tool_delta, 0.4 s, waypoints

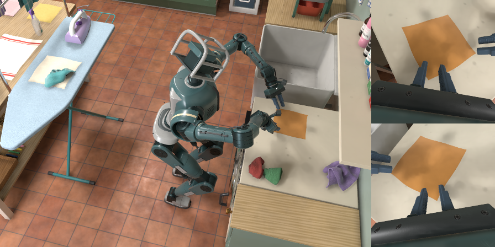R 498 1565 1200, 63 72 29, 42 0 -91, 26. L 545 1565 1347, 40 72 -57, -81 0 -58, 26. Base. Camera 2458, 0 79 61, 100 0 0

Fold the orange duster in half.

R490501520500499500500 L484499521501499500500 B500500500
